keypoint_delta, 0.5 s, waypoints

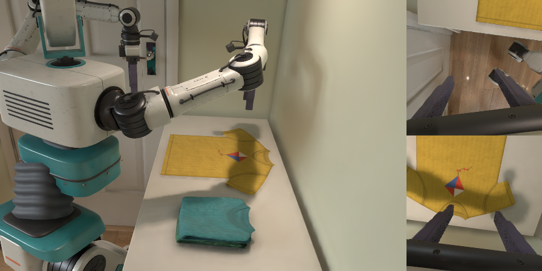R 184 437 1144, -1 100 0, 2 0 100, 87. L -249 429 1219, 0 100 0, 25 0 -97, 88. Base. Camera 630, 2 45 89, 100 -5 0

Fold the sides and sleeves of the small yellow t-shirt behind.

R539546506501500520499500480 L585550469481499517519500481 B500500500
